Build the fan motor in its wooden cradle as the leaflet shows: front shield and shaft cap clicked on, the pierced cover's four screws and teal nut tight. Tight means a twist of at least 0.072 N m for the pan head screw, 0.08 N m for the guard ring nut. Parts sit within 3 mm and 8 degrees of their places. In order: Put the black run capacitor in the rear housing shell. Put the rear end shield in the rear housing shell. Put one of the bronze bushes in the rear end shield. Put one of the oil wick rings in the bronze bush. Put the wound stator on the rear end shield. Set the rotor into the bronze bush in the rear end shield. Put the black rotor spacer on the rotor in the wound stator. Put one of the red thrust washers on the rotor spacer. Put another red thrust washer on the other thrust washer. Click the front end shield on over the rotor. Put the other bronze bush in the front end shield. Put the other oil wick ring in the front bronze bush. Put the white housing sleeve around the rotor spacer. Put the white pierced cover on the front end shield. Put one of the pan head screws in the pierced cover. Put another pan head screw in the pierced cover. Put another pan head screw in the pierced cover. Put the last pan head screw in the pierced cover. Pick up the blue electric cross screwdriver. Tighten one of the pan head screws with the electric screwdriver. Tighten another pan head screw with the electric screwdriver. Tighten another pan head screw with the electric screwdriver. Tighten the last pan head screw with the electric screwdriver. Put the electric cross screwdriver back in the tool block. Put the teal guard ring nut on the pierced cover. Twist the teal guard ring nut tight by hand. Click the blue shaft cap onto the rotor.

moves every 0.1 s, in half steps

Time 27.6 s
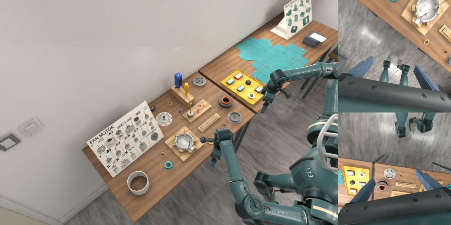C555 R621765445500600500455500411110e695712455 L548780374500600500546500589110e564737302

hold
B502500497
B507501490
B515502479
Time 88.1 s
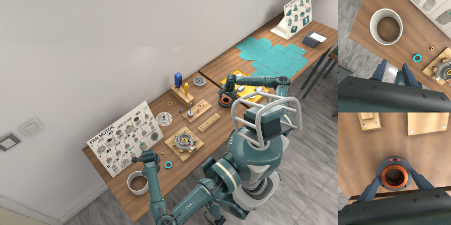C555 R587837508501600500427501568088e658770486 L464803361500600500545500589043e483763289

hold
hold
R500500500500500500460
R500500500500500500460
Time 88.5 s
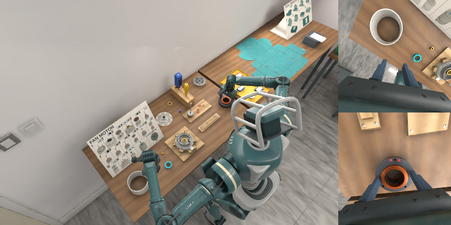C555 R587838508501600500426501568077e658770486 L463803361500600500545500589043e483763289

R500500500500500500460
R500500500500500500460
R500500500500500500490
R500500500500500500490
R500500500500500500490
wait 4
R498480498500498500500
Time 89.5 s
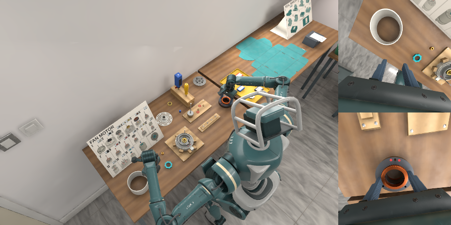C555 R587838508501600500426501568067e658770486 L463803361500600500545500589043e483763289

R494460492500494500500
R468440470502484502500
R445432443502472500500
R425436422500460500500e447486519
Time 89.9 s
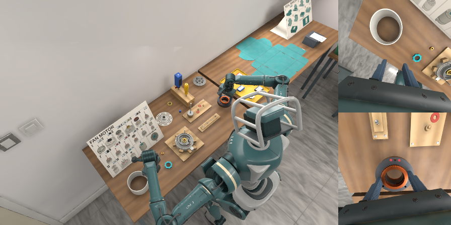C555 R583830504501600500421501562067e655768487 L464803361500600500545500589043e483763289

R419444416500454500500e433482522
R415452411500448502500
R417456413500446500500
R415456411500442500500
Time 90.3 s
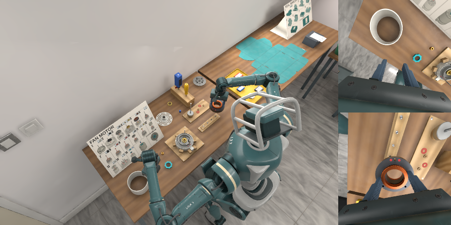C555 R564819484501600501403501526067e639766492 L463803361500600500545500589043e483764289

R417462411500440500500
R413462409500438502500
R415464411500438502500
R415466411500438500500
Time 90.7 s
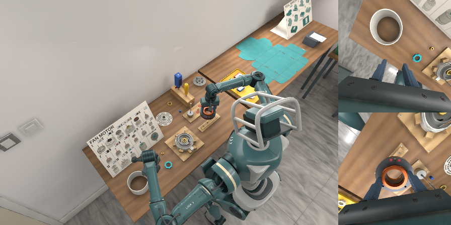C555 R546812465500600501402500481067e616763491 L463803361500600500545500589043e483764289

R415468409500438500500e386482470
R413468407498440502500e392478462
R415470411500444502500e397478454
R415474409500448500500e395486442
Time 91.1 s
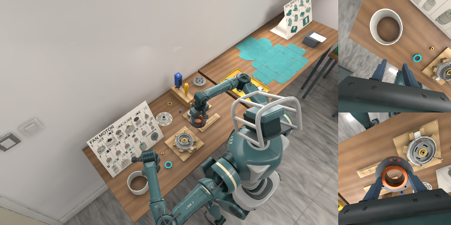C555 R528807446500600501419500441067e593760484 L464803361500600500545500589043e483763289

R413478409500452500500e400486434
R417486413500458500500e408488427
R428498424500466502500e428492434
R455514452500480502500
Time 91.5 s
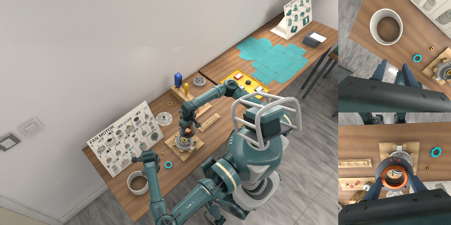C555 R511805427500600500442501418067e573758469 L463803361500600500545500589043e483763289

R481526481500492502500
R496520500500498500500
hold
hold
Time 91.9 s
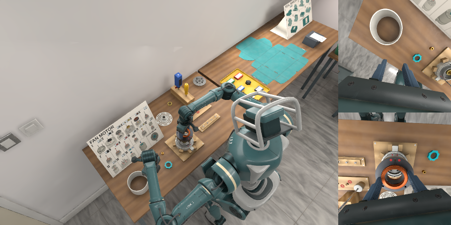C555 R508810425500600501446501416067e571760467 L463803361500600500545500589043e483763289

hold
hold
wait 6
R502498500
R500502500
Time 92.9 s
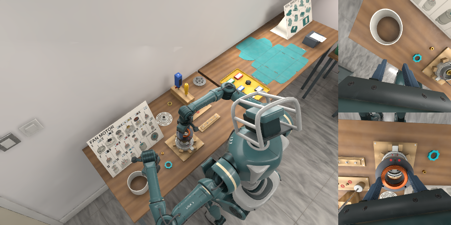C555 R508810425500600501445501416067e571760467 L463803361500600500545500589043e483763289

R500504500498500500500
R500504500
R500504500
R500506500500502500500
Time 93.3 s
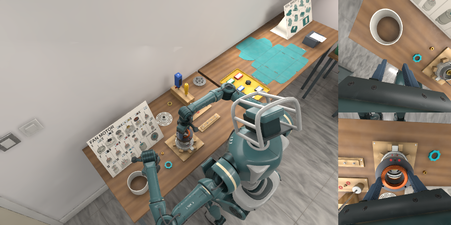C555 R508812425500600500445500416067e571761467 L463803361500600500545500589043e483763289

R500506500
R502504500
R502504500
R500504500
